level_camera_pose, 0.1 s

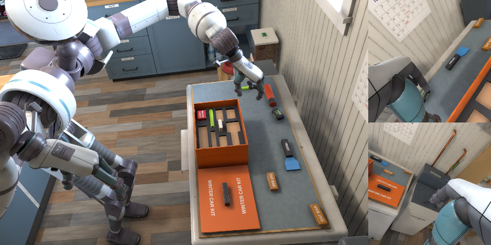R -299 601 427, 0 100 -1, 98 0 -19, 119, tips 21 -14 152, 30 130 154, 6 130 155. L 166 847 1009, -4 100 2, -92 -4 40, 37, tips 21 -19 153, 21 -97 155, 9 -54 92. Base. Camera 1018, -9 69 72, 99 13 0
R425650357500600499598500481119t500500500i500500500m500500500 L541712502496600502408496540037t500500500i500500500m500500500 B500500500

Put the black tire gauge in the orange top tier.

L549713503498600501403498525036t500501500i499500500m500500499
